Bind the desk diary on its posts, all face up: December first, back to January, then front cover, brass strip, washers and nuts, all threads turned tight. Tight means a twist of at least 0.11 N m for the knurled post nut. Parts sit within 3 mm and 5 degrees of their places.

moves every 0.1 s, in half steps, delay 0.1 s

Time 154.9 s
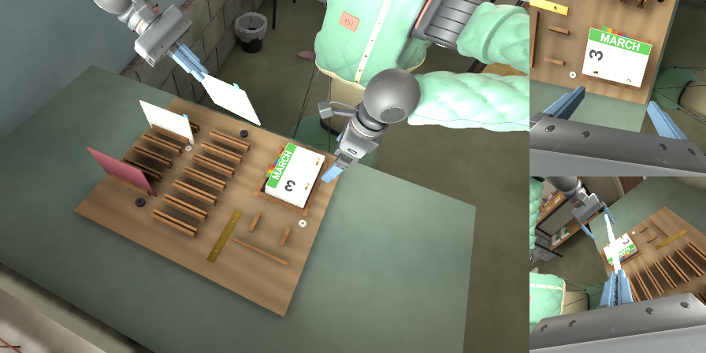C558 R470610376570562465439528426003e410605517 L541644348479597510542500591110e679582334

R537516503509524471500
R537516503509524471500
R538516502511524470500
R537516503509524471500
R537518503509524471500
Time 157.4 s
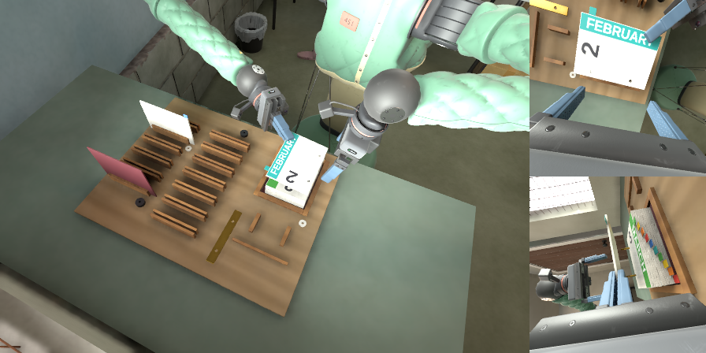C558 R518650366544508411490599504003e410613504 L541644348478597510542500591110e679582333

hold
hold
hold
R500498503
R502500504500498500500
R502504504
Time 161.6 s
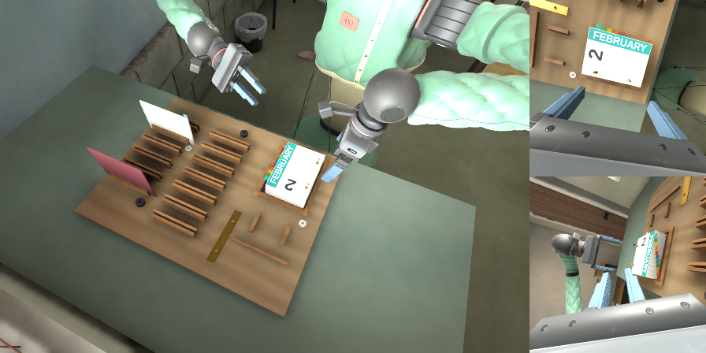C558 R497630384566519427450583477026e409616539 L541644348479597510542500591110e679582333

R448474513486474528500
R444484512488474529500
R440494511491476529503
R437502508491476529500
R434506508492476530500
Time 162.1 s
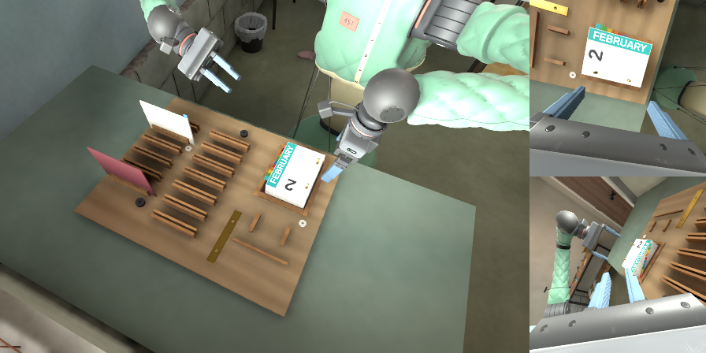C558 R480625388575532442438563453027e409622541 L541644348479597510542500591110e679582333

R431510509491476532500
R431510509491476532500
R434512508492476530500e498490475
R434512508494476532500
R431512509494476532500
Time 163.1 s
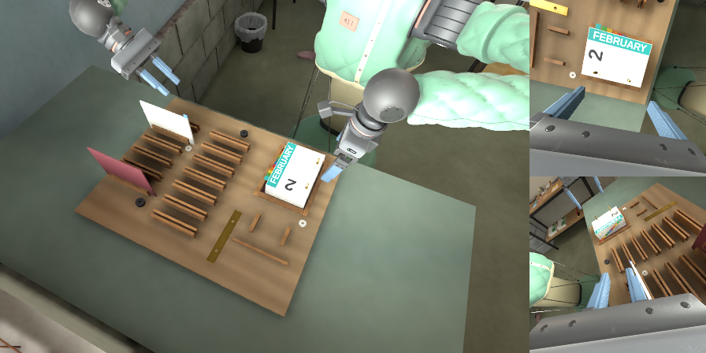C558 R444632392568565466443519420029e408619535 L541644348479597510542500591110e679582333

R432510507492478530500e500488473
R441508507493482526500e500492476
R456506504496486520500e500496479
R476502503498490511500e500498479
Re499506483
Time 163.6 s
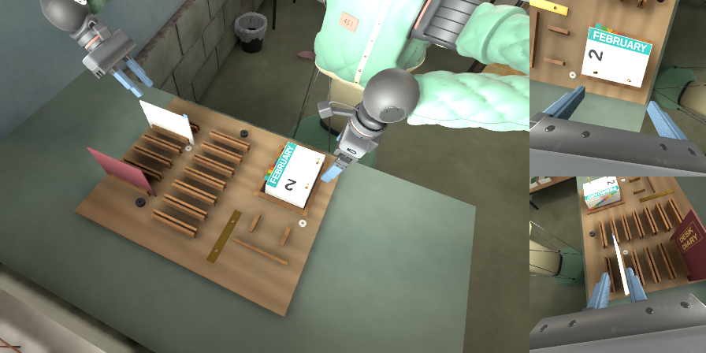C558 R426635393556578474457501410029e408616532 L541644348479597510542500591110e679583334

R502496501500500503500
hold
hold
R503510500
R503526500
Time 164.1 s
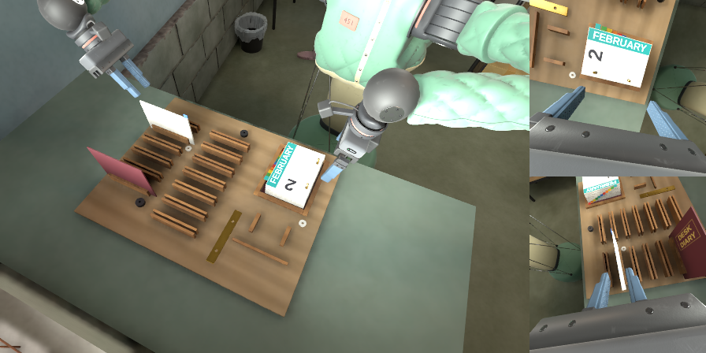C558 R426635394555579474458500409029e408616532 L541644348479597510542500591110e679582333

R503542500
R503552500
R503546500
R502532501
R503518503
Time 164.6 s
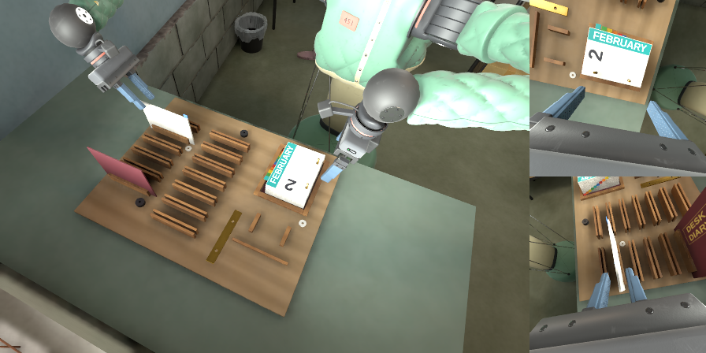C558 R426646393555579474458500409029e408620532 L541644348479597510542500591110e679582333

hold
hold
R503496500500500500471
R503496500
hold
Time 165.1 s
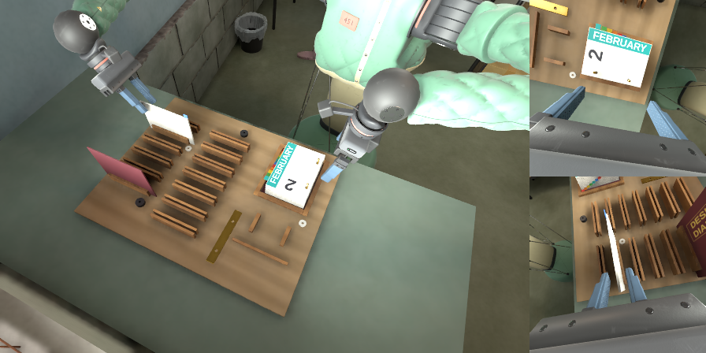C558 R426649393555579474458500409025e408621533 L541644348479597510542500591110e679582333

hold
hold
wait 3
R503494500
hold
hold
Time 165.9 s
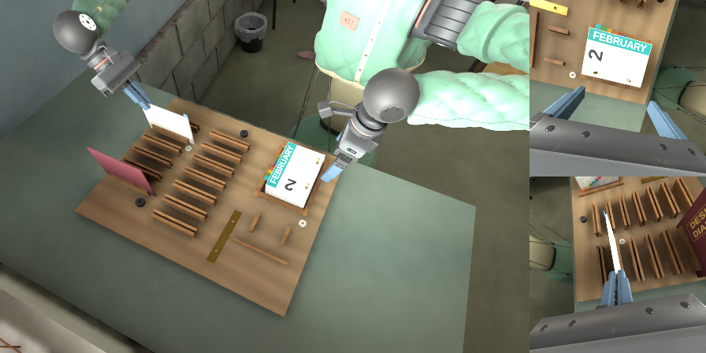C558 R426649393555579474458500409003e408621533 L541644348479597510542500591110e679582333

hold
R504478501e501488487
R504456501
R503428500500504497500
R504410498502506494500
R508394499505510488500
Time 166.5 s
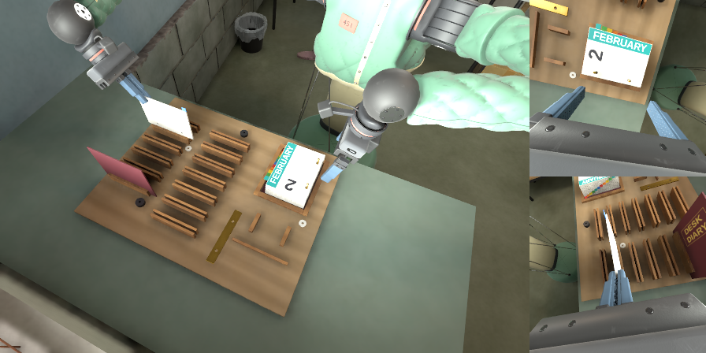C558 R426641393556579474456500410003e408618532 L541643348479597510542500591110e679583334

R515386498506512484500e501470474
R528390495506518478500e502470480
R541406493510522474500
R552438492509522471500
R559460491509524471500
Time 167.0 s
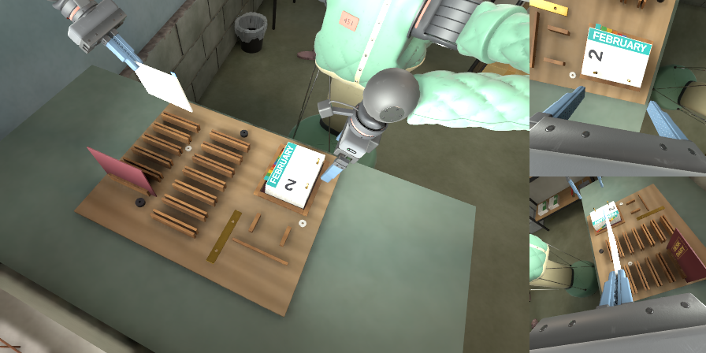C558 R432612392565569469444516419003e409610530 L541644348479597510542500591110e679582334

R563486489509524471500
R569502489511524470500
R569512489511524470500e499514507
R570516487511526470500
R569514489509524471500
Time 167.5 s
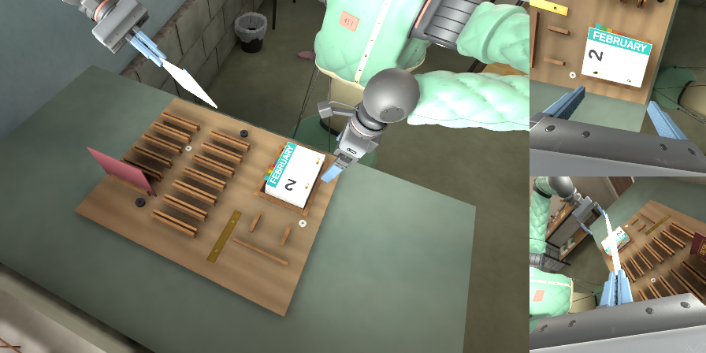C558 R449612389574554460435540435003e408613534 L541644348479597510542500591110e679582333

R569518489509524471500
R569518489509524471500
R570516487509524471500
R567516487509524471500
R567516487509524471500e500510497
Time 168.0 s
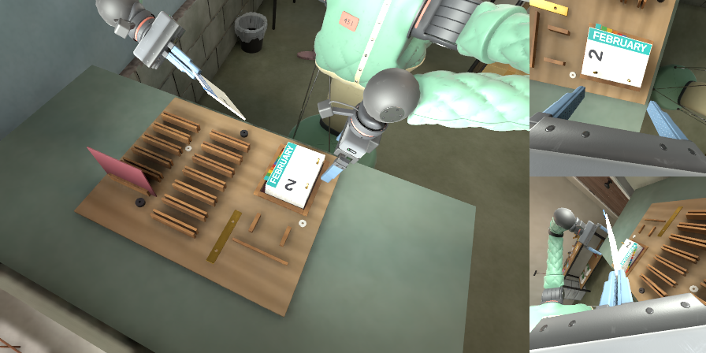C558 R467617385576538447437563455003e408618538 L541644348479597510542500591110e679582333

R564516487509524471500
R564516487509524471500
R567516487509526471500
R567518487509526471500
R566520486509524471500
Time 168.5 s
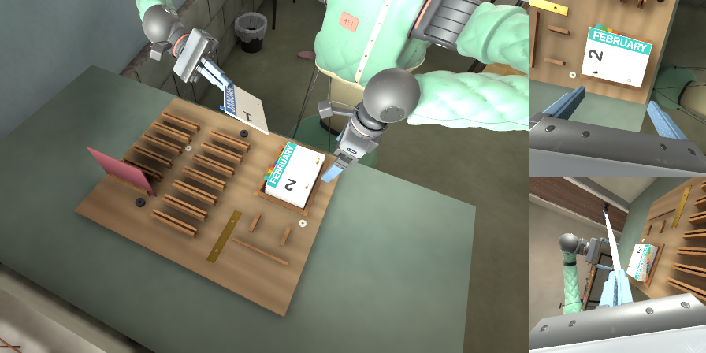C558 R483622381571525434447580473003e408618538 L541644348479597510542500591110e679583334

R564524485509524471500
R568530480511524470500
R571538477511524472500
R572548473511524472500
R572556470511524472500
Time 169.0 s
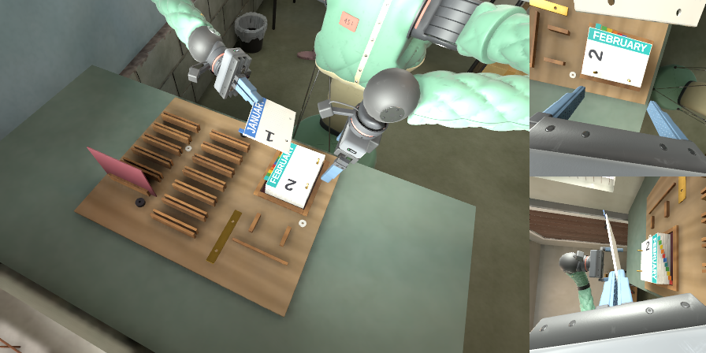C558 R502631375558513420469595493003e409608526 L541644348479597510542500591110e679583334

R567564466510522474500e505498400
R563566465507520477500e505524398
R545554473505514483500
R530534484504508490500
R515522495502504494500
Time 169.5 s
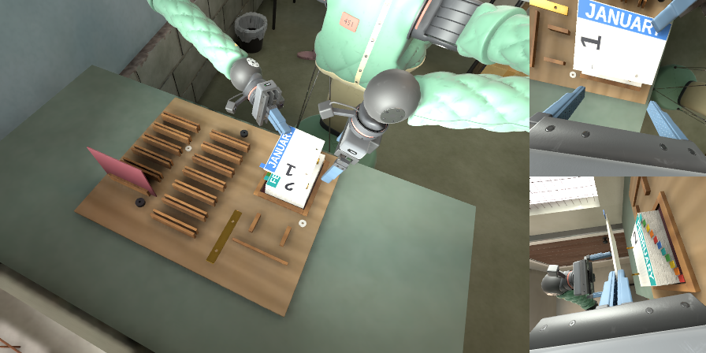C558 R517647367546509412489599504003e411610505 L541644347479597510542500591110e679583333

R507514501
R500508503
R499504502499500502500
hold
hold
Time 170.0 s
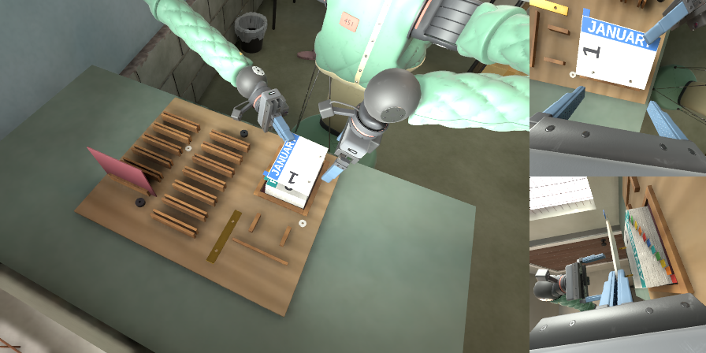C558 R518651366545509411490599505003e411612504 L541644348478597510542500591110e679583334

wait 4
R499498504
hold
R500496503
hold
hold
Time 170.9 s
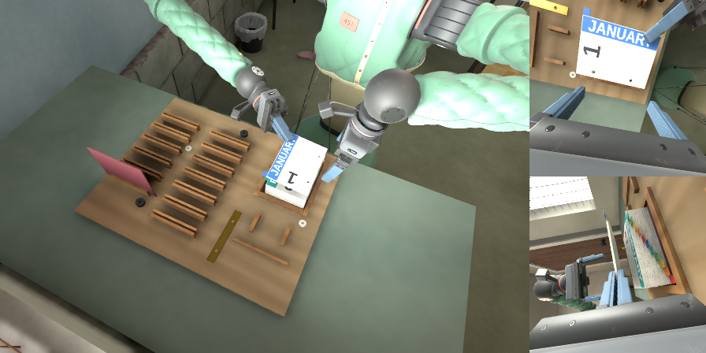C558 R518651366545509411490599505003e410613504 L541644348479597510542500591110e679583334

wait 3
R502498501
R502500501
R503502503
R502506504
R500508503
R499508502
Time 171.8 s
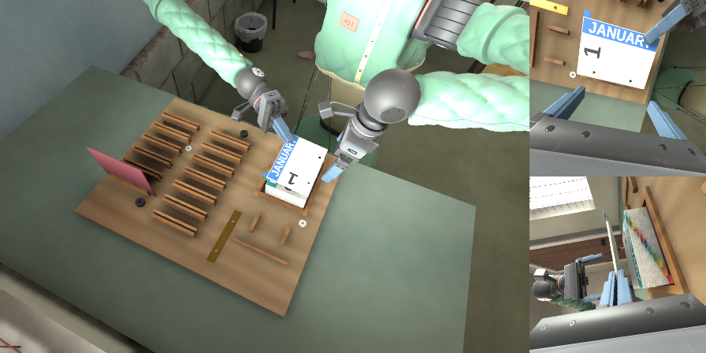C558 R518652366545509411490599505003e410613504 L541644348478597510542500591110e679583334

R502508501
R502508501
R502508501
R500508503
R502504504500500503500
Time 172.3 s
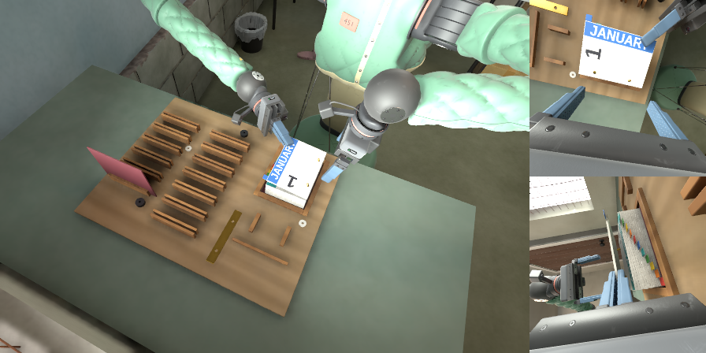C558 R518656366545509411490599505003e410617504 L541644348478597510542500591110e679583334

R503496503503500508500
R503490500506500511500
R504488501507500514500
R504488501505500512500
R502492501503500508500
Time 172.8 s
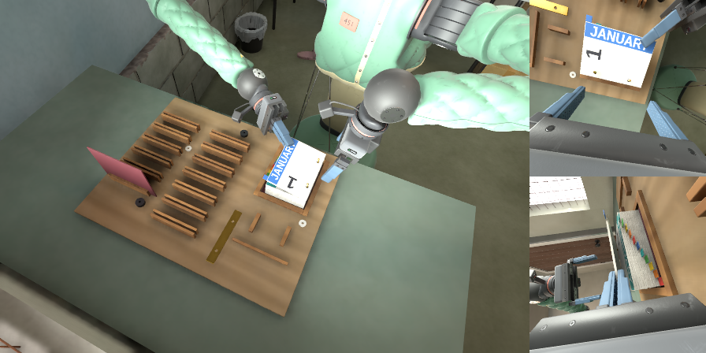C558 R518655366544516412482598509003e412603501 L541644348479597510542500591110e679583334

hold
hold
hold
R500496503500500500513
hold
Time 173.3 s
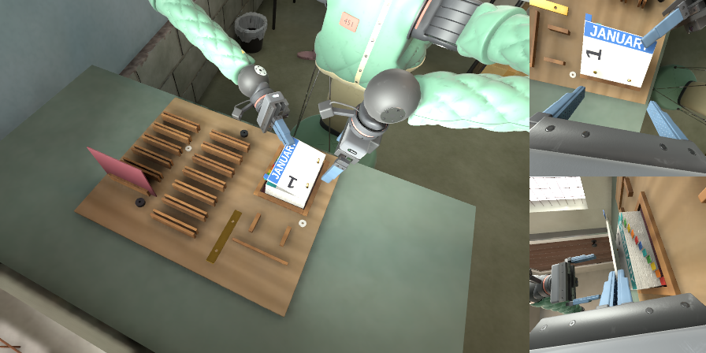C558 R518655366544518412479597510003e413601500 L541644348479597510542500591110e679583334

hold
hold
hold
R493496517
R485492535e491506537
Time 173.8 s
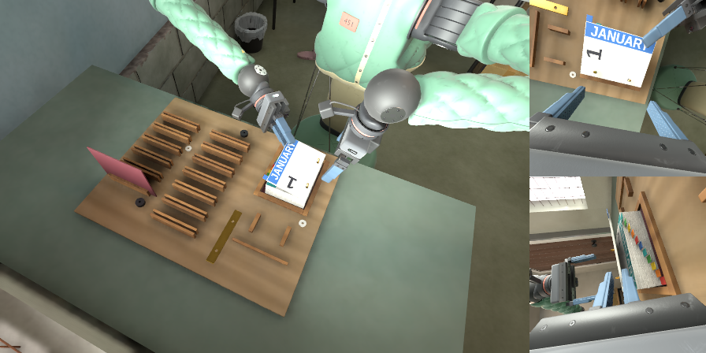C558 R518655367544518412479597510016e413601502 L541644348478597510542500591110e679583334

R474486554e487506563
R467480562497496503503e487510582
R461462554492488512500
R462444534486480519506
R466432518484476524500
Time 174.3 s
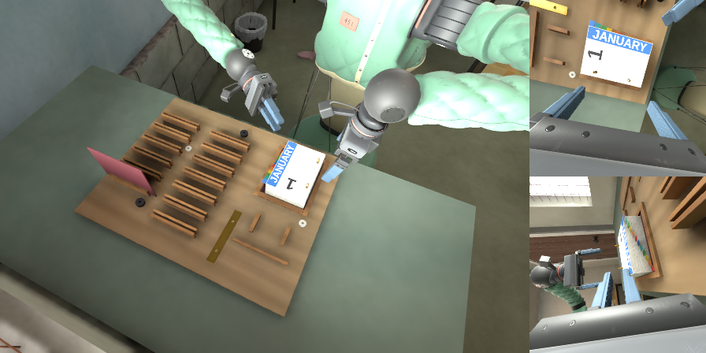C558 R509647380549517415471596502022e410601523 L541643348478597510542500591110e679582334

R466432515483474525500
R464434514483474525500
R458438514482474527504
R454444510483474528500
R451454505485476526500
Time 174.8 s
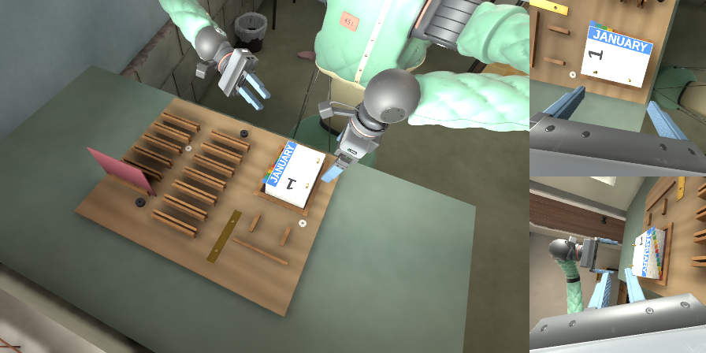C558 R500632383562518424453586482026e409610536 L541644348479597510542500591110e679582333

R445460496486474525500
R440470492488474526500
R432480486489474528500
R429488480488474529503
R425496476491476529500
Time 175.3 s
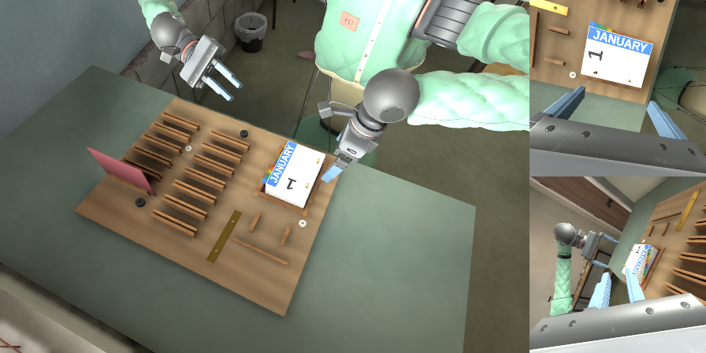C558 R481625380574529439439567458026e408622535 L541644348479597510542500591110e679582333

R417502470492476530500e498502448
R413508466491476532500e499496443
R413510466491476532500e500496439
R413512466492478530500e502496438
R413510466492476530500
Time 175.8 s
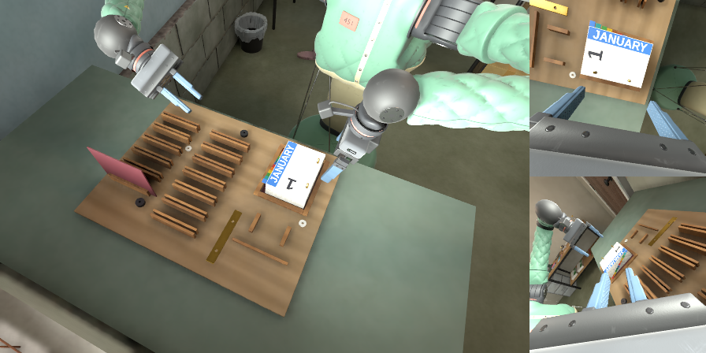C558 R460627372576544452435547441029e408621525 L541644348479597510542500591110e679582333

R410512466494476532500
R410512466494478532500
R411510465491478532500
R410510463491476532500e515482417
R411510465492476533500
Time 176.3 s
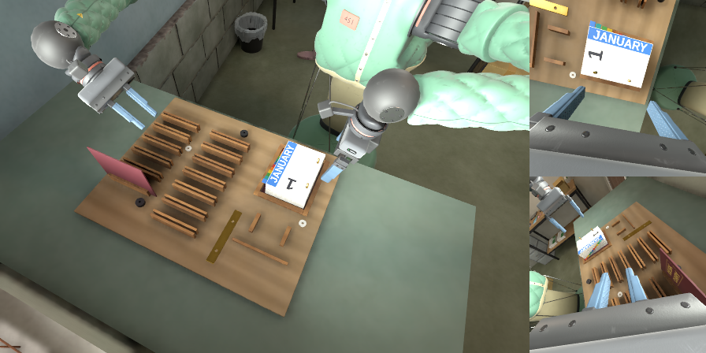C558 R435631363571561464440524424029e409618509 L541644348479597510542500591110e679581333

R408510465492478533500
R410508466491478532500
R414510467492478530500
R433506473494484524500
R453504480497490519500
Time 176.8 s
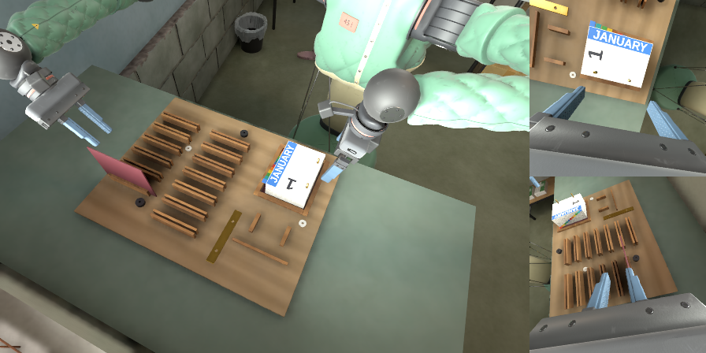C558 R410634353558577473455503411029e414613488 L541644348479597510542500591110e679583334

R475500492498494511500
R493498499499498504500
hold
hold
hold
hold
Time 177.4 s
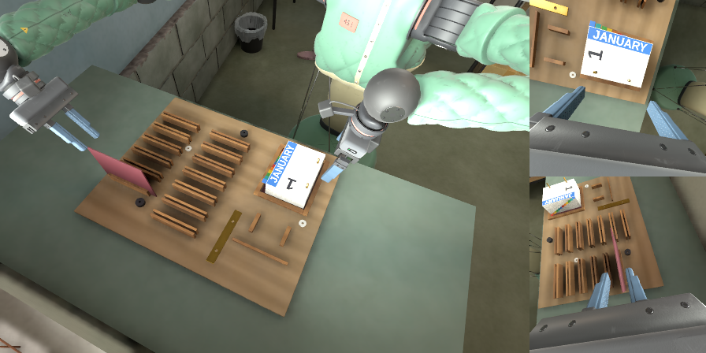C558 R406635352555579474457500410029e415612485 L541644348479597510542500591110e679583334

R503496500
R504496498
hold
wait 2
R502510504
R502526504
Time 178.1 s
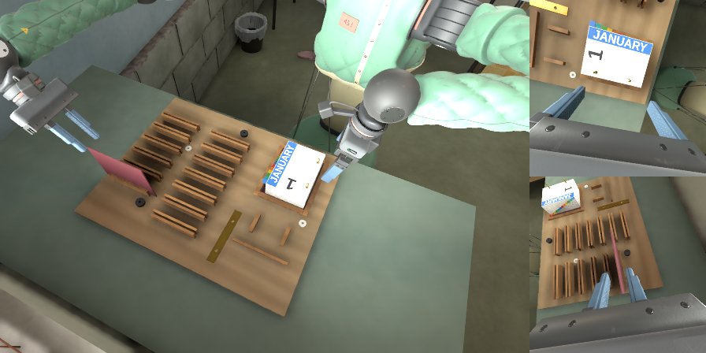C558 R407635351555579474457500410029e415612485 L541644348479597510542500591110e679583334

R500544503e504522490
R499552502e504524490
R499548504
R499534504
R502516504
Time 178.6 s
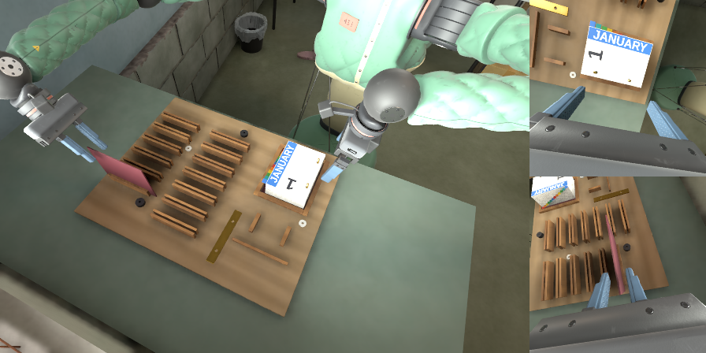C558 R406647352555579474457500410029e414617487 L541644348479597510542500591110e679582334

hold
hold
R502496501500500500471
hold
hold
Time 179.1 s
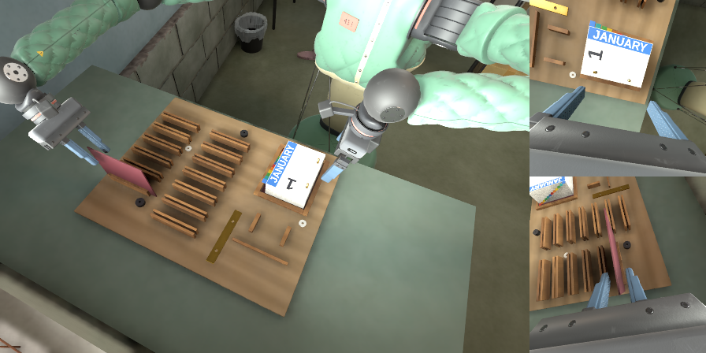C558 R406648352555579474457500410029e414617487 L541644348479597510542500591110e679582334

hold
hold
hold
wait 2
R502478501
R502456501
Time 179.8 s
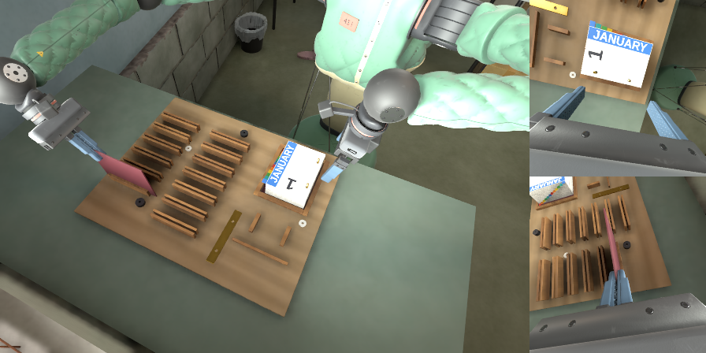C558 R406648352555579474457500410002e414617487 L541644348479597510542500591110e679582334

R503428503500502497500
R504410501501506493500
R509390502505510488500
R514386505506514484500e512460471
R532392509507518480500e508466485
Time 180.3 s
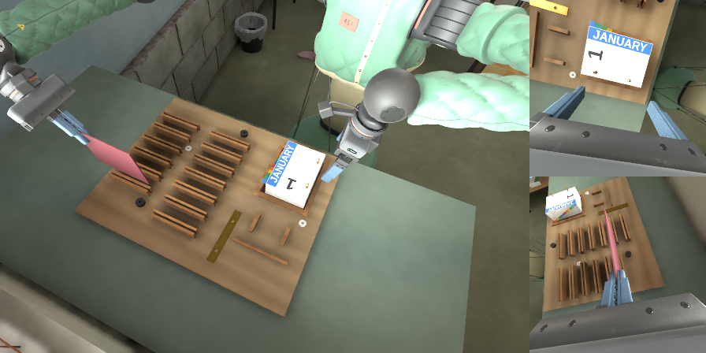C558 R407627352559576473453505412002e416608485 L541644348479597510542500591110e679582334

R546406514508522475500e502480501
R562434517509522471500
R571462520508524470500
R578488521509524468500
R582504525511524470500
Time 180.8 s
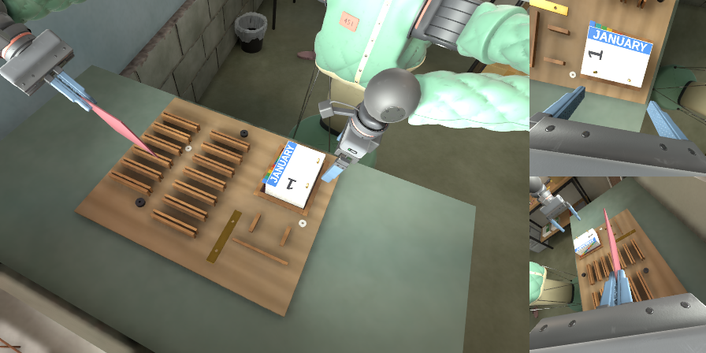C558 R420610355568565466440522423002e414606492 L541644348478597510542500591110e679582334

R585514524511524470500
R588516524509524468500e488530550
R586518523508524470500e489530549
R585518524509524471500e490534545
R584518523511524470500e493530542
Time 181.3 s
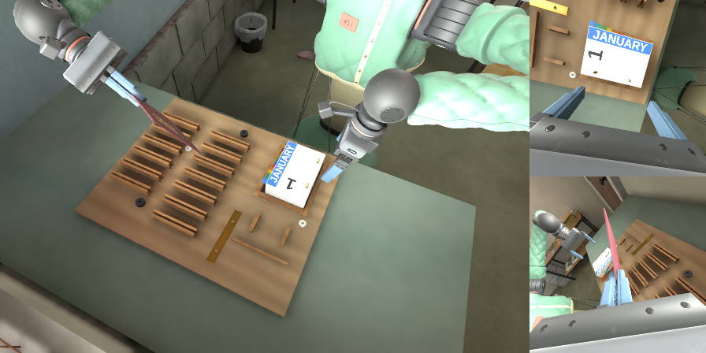C558 R442613361575549455434547441002e410613509 L541644348479597510542500591110e679583334

R584522523511524470500
R586518523509524471500
R585518524509524471500
R584518523509524471500
R582518522511524470500
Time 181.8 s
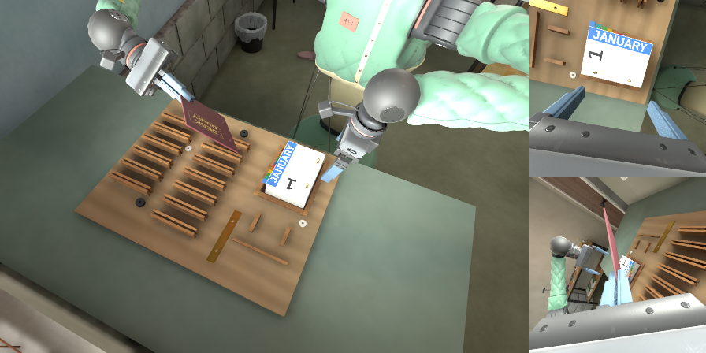C558 R464618366575534442439569461002e408618523 L541644348479597510542500591110e679582334

R581518523509524471500e500502524
R584520523509524471500e500500518
R582520522509524471500e499496513
R580522518509524471500
R583536512511524470500
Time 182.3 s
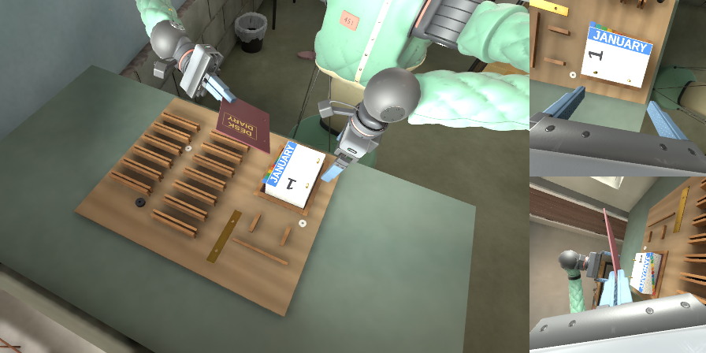C558 R487625373566519427456588483002e408617531 L541643348478597510542500591110e679582333

R582538503509524471500
R585548495511524472500
R582556489511524472500
R577564480510522474500
R565564475509518478500
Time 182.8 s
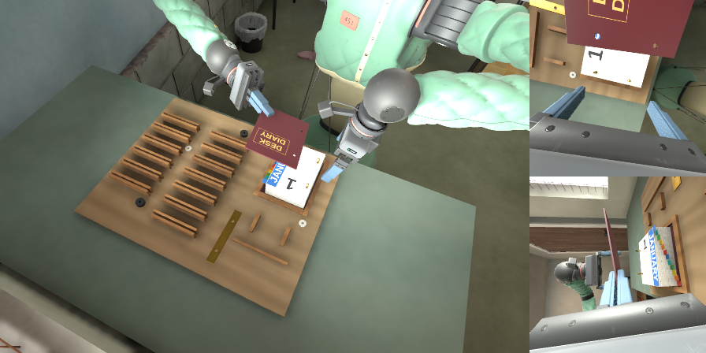C558 R507636372554511416477597498002e409607521 L541644348479597510542500591110e679582333

R550554477507514483500
R530536484504510490500
R514522493
R506514500498502499500
R500508503
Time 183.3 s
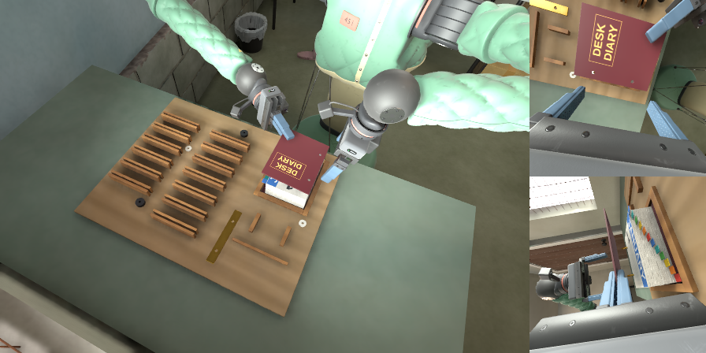C558 R518650367545509411490599505002e410611504 L541644348479597510542500591110e679582333

R500504503
hold
hold
hold
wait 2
R497496503
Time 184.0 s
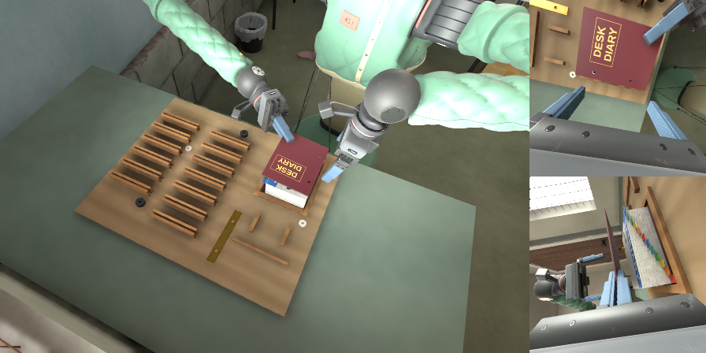C558 R518651366545508411490599504002e410614504 L541644348478597510542500591110e679582333

hold
hold
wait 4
R502498501
R502500501
R502504501500498500500
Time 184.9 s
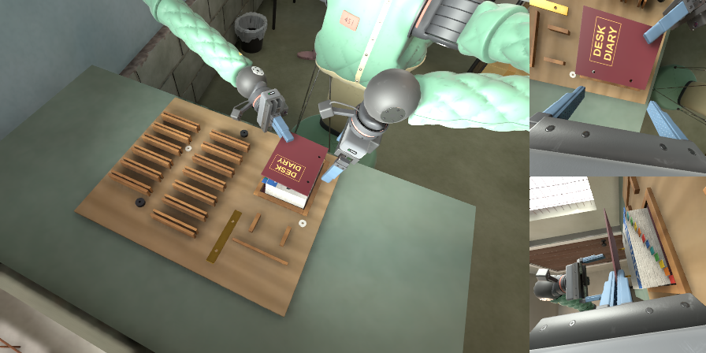C558 R518651366545508411490599504002e410614505 L541644348478597510542500591110e679582333

R502506501
R502508501
R502508501
R500508503
R500508503
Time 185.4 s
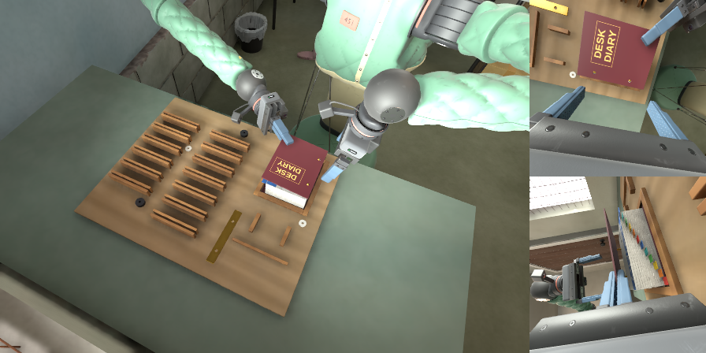C558 R518654366546509411490599505002e410616504 L541644348478597510542500591110e679582333

R502508501
R502508501
R503504503502500501500
R503494503503500505500
R502488501503500508500
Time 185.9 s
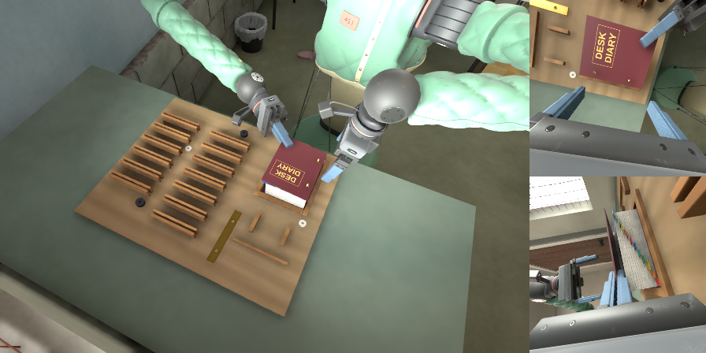C558 R518656366545510411489599505002e410619504 L541644348479597510542500591110e679582333

R502488501505500510500
R504488501505500510500
R504486501504500511500
R502490501503498508500
R502494501
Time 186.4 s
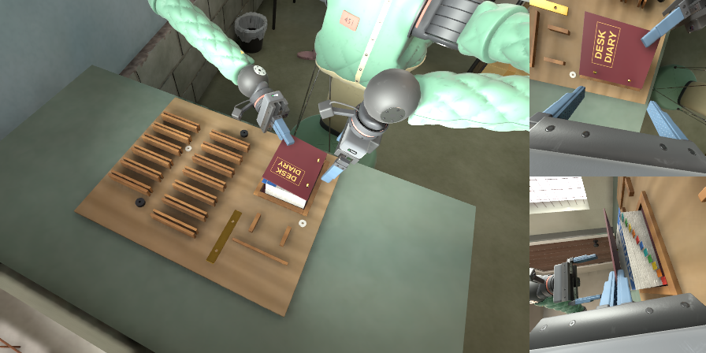C558 R518654366544517412480598509002e412604501 L541644348479597510542500591110e679582333

hold
R502496501500500500500
hold
hold
R500498503500500500514 L515488498
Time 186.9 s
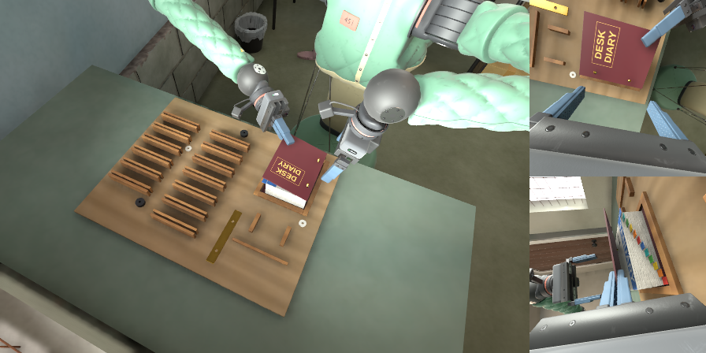C558 R518654366544518412480597510002e413601501 L541644348479597510542500591110e679582333

R500498506 L535480491
R494494519e497506516 L553470485
R485492535e494506537 L564462482
R474488551e490508563 L569460479
R470484556500504497505e489504570 L569460479
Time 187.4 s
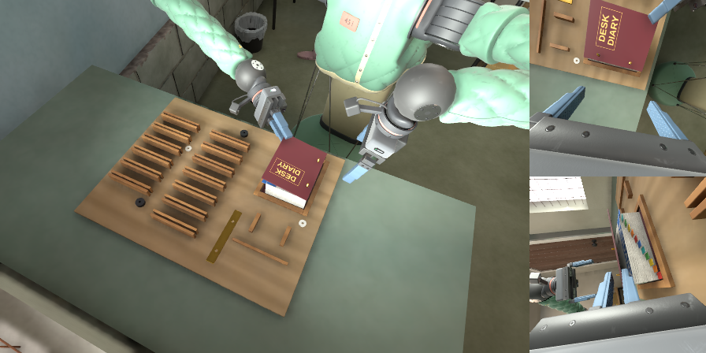C558 R515653373544519412480597510016e411600509 L555636343478597510542500591110e693585338

R469474529506514490500e500476537 L567460479
R472464499513522485504e511446499 L568460477500502500500
R477460477517528483500 L569464476
R480462474517530483505 L571464477
R479458476516530482500 L569460479
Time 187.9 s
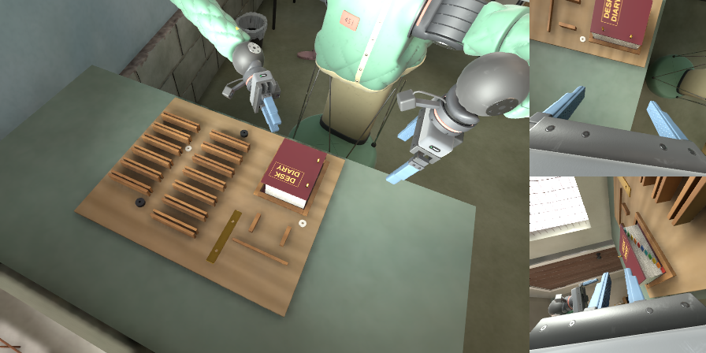C558 R509646373531523408493597522030e413590513 L571628337478597510542500591110e707589343

R476460479516528482504 L565460480
R476460479517530480500 L553466485e529508518
R476462476517530480503 L540474490
R477468472516530482500 L522484496
R475476470516530482500e540434461
